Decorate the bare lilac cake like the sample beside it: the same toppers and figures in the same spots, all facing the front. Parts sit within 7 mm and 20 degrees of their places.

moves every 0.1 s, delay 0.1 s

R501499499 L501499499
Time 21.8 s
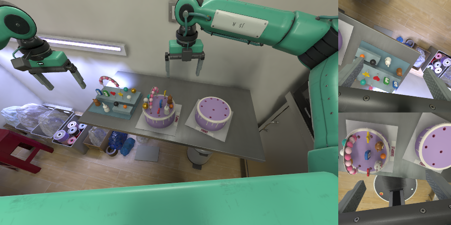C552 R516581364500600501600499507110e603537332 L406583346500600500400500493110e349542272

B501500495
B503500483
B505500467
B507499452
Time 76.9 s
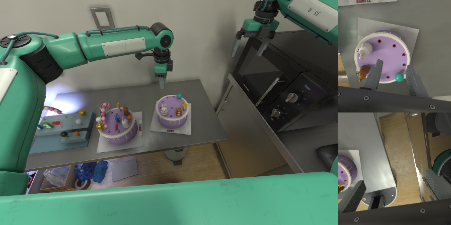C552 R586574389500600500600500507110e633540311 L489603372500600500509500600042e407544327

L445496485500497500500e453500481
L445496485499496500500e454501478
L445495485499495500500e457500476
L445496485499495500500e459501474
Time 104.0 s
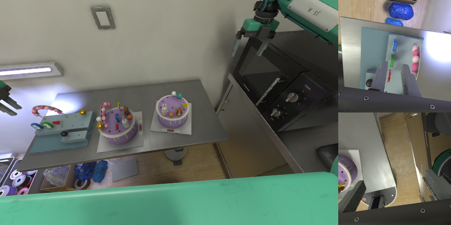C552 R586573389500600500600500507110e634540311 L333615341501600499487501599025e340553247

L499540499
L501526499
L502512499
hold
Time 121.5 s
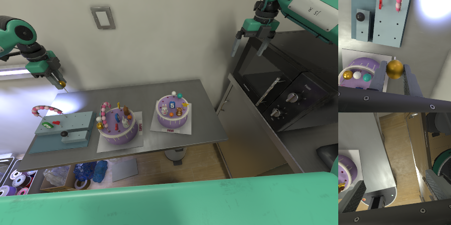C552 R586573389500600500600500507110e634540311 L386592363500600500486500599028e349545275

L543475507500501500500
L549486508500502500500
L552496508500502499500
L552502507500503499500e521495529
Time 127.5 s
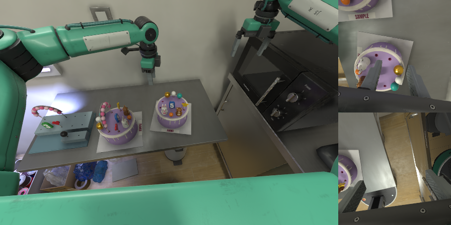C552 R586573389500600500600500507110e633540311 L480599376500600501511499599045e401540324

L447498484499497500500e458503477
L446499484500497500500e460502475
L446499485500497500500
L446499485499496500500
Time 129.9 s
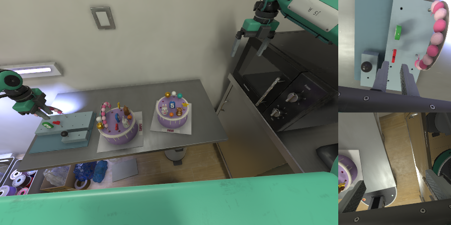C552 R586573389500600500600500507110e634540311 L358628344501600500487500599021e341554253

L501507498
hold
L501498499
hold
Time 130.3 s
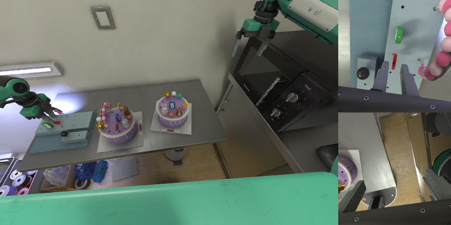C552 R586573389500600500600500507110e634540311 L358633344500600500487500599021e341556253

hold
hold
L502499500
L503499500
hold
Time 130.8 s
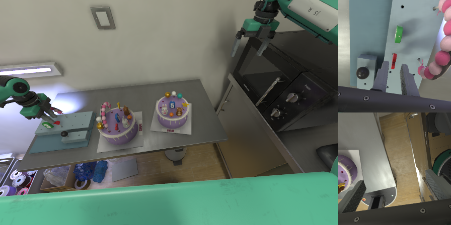C552 R586573389500600500600500507110e634540311 L358633344500600500487500599021e341556254

hold
L499507498
L499516497500500501500
L499518497
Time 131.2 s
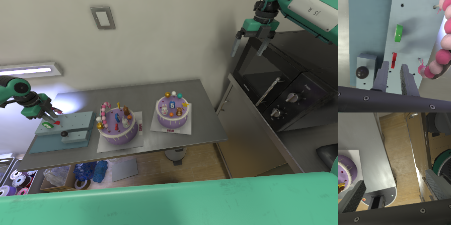C552 R586573389500600500600500507110e634540311 L358634344500600500487500599021e341556254

L500515498
L500508498
L500502499
hold
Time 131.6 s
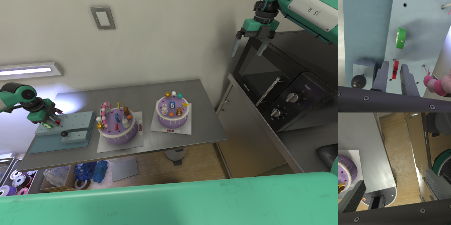C552 R586573389500600500600500507110e634540311 L358641343500600500487500599021e342557255

L501499499500500500485
hold
hold
hold
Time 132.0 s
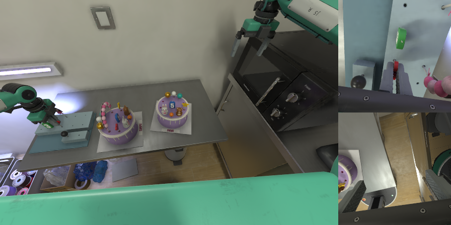C552 R586573389500600500600500507110e634540311 L358641343500600500487500599005e342557255

hold
hold
L501493499
L501484499
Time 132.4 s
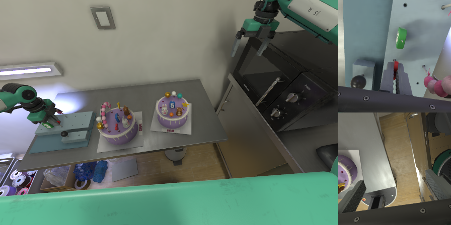C552 R586573389500600500600500507110e634540311 L358641343500600500487500599005e342557255

L501472499
L501460499
L501451499
L500447500e500489497
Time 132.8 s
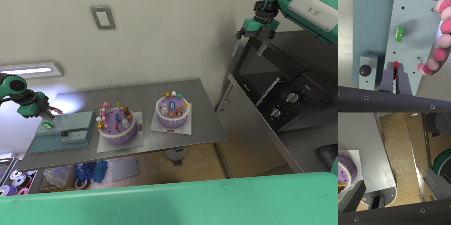C552 R586573389500600500600500507110e634540311 L358627343500600500487500599005e341556252

L501446500e500489499
L502446500e501490502
L505447500e502489506
L512448501500500499500
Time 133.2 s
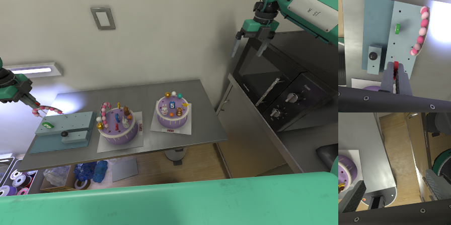C552 R586574389500600500600500507110e634540311 L358603343499600500487499599005e341551251

L524454503
L535462504
L544473506
L550483507499501500500
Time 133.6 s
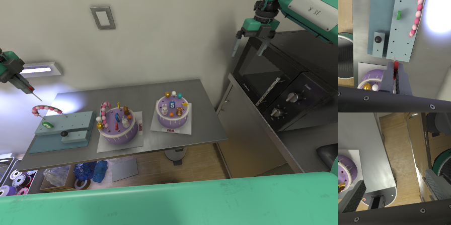C552 R586573389500600500600500507110e634540311 L370584345500600501487499599005e342546255

L552492507499503500500e510489529
L553497507500503500500e511487528
L554498507501503500500
L554498507500504500500
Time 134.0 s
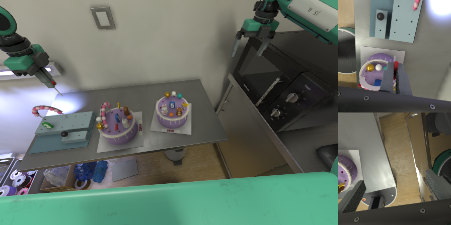C552 R586574389500600500600500507110e634540311 L393582348499600500490500600005e346542267

L553499508500504499500
L553500508500504499500
L553499507500504500500e523490536
L553498507500505500500e525488535
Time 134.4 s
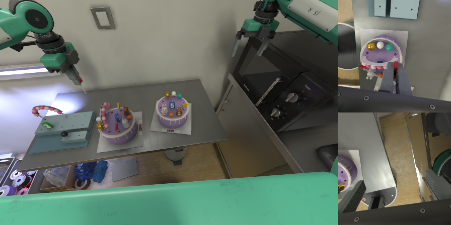C552 R586574389500600500600500507110e634540311 L417582352500600500497500600005e353538281

L553498507501505499500e528490535
L553499507501504499500e530493535
L552499507500504500500e533494535
L552499507500504500500e535495534
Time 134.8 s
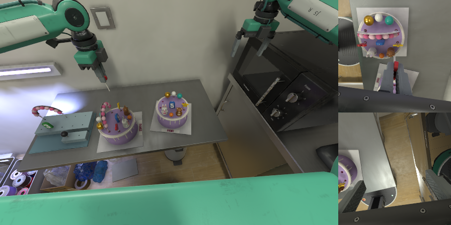C552 R586574389500600500600500507110e634540311 L444582356499600500505500600005e369533300

L553499507500504499500e537495532
L553499507501503499500e539495530
L552501507501503500500e541497529
L551505507e543498527
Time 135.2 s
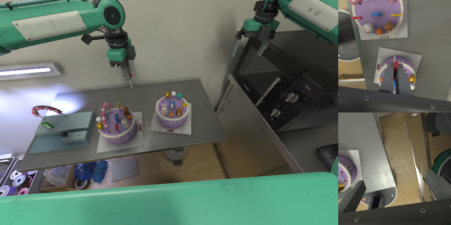C552 R586574389500600500600500507110e633540311 L465582359500600500509500600005e381531310

L549513506500502500500
L545521505
L535533505
L524543503501500499500e522522514
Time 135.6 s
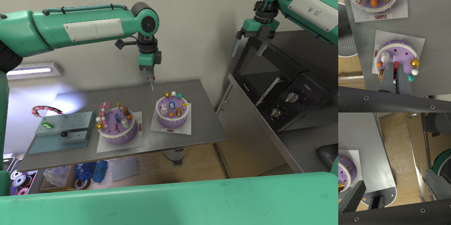C552 R586574389500600500600500507110e633540311 L486589362499600499512501599005e399532321

L512548501e512522509
L503547500
L499537499
L499525498
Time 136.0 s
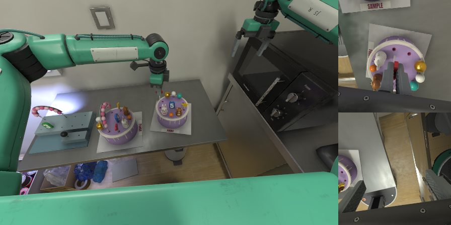C552 R586574389500600500600500507110e633540311 L491610363500600500512500599005e406542326

L499511498
hold
L499499499
hold
hold
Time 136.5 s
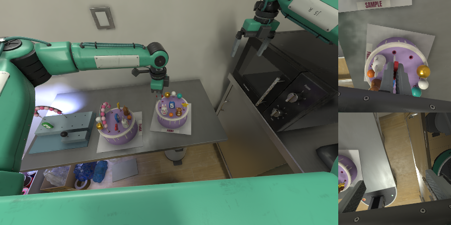C552 R586574389500600500600500507110e633540311 L491615363500600500512500599005e406546326

hold
L498499499
L497499498
hold
hold
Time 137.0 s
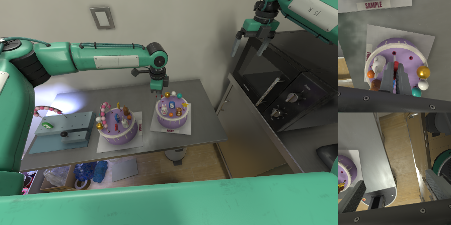C552 R586574389500600500600500507110e633540311 L491615363500600500512500599005e405546326

hold
L500505499
L500511499
L499512498
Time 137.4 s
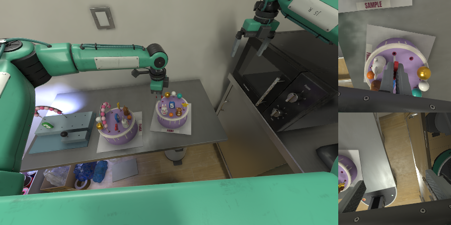C552 R586574389500600500600500507110e633540311 L491617363500600500512500599005e405546326

L498511498
L499512499
L500514499e505505502
L500513499e505504502
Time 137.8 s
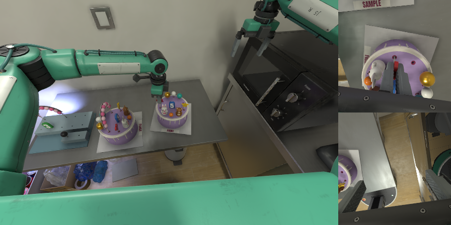C552 R586574389500600500600500507110e633540311 L491623363500600500512500599005e406550327

L499510499e502506501
L499506499e502505501
Le502505501
hold
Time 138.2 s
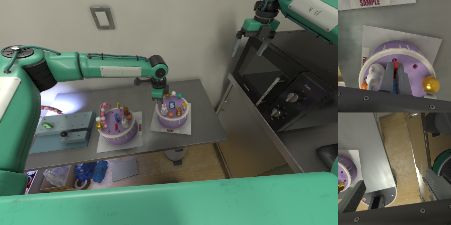C552 R586573389500600500600500507110e633540311 L491627363500600500512500599005e406551327

hold
L499498498500500500513
hold
L499499499
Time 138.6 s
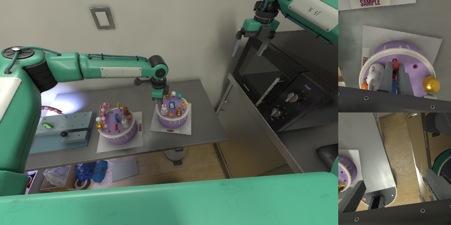C552 R586574389500600500600500507110e633540311 L491627362500600500512500599018e406551327

hold
L499494499
L499484499
L497470499
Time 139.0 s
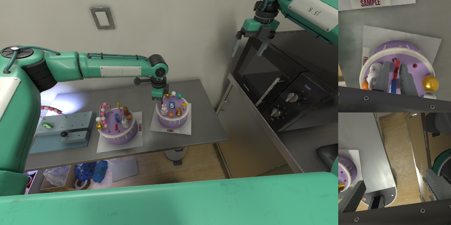C552 R586574389500600500600500507110e633540311 L491625362500600500512500599018e406551327

L493456498
L483452498e484475491
L469457497e476477487
L458467497e468485483
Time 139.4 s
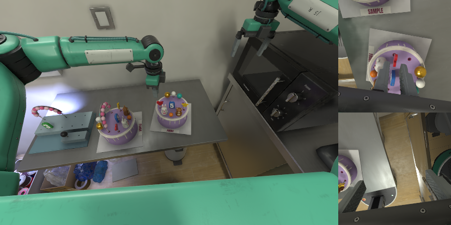C552 R586574389500600500600500507110e633540311 L485607362500600500512500599018e402542324

L450480496500499500500e462492479
L446490496500498500500
L445495496500498500500
L444498496499498500500
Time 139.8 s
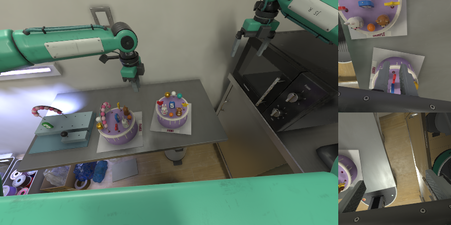C552 R586574389500600500600500507110e633540311 L464599361500600501510499600018e385538315

L444499496499497500500e466504473
L445500496500497500500e468501471
L445499496500497500500
L445499496500496501500
